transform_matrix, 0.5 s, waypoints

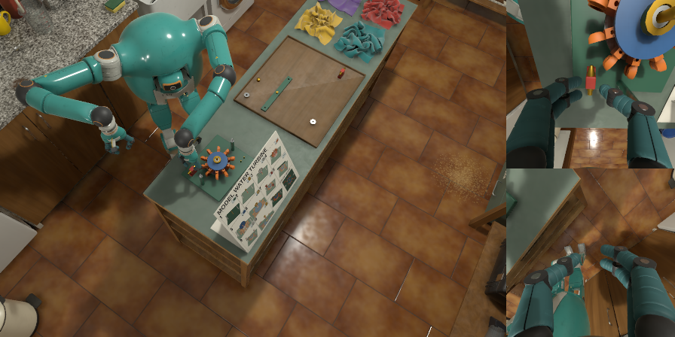R 387 -312 175, 1 0 -100, -18 -98 0, 28, tips 0 -23 145, 12 22 147, -12 22 147. L 540 -80 91, -1 -1 -100, 88 47 -1, 25, tips 0 22 146, 12 -21 147, -12 -20 147. Base. Camera 1248 -170 1520, -37 20 -91, 44 90 2
right matrix: 0.983 -0.182 0.010 0.387 -0.182 -0.983 0.003 -0.312 0.010 -0.005 -1.000 0.175; gripper: 0.028; thumb: 0.000 -0.023 0.145; index: 0.012 0.022 0.147; middle: -0.012 0.022 0.147
left matrix: -0.466 0.885 -0.009 0.540 0.885 0.466 -0.006 -0.080 -0.001 -0.011 -1.000 0.091; gripper: 0.025; thumb: 0.000 0.022 0.146; index: 0.012 -0.021 0.147; middle: -0.012 -0.020 0.147
base: 0.000 0.000 0.000

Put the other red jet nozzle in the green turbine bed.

right matrix: 0.983 -0.182 0.011 0.387 -0.182 -0.983 0.003 -0.312 0.010 -0.005 -1.000 0.175; gripper: 0.029; index: 0.012 0.023 0.147
left matrix: -0.467 0.884 -0.010 0.511 0.884 0.467 -0.007 0.014 -0.001 -0.012 -1.000 0.139
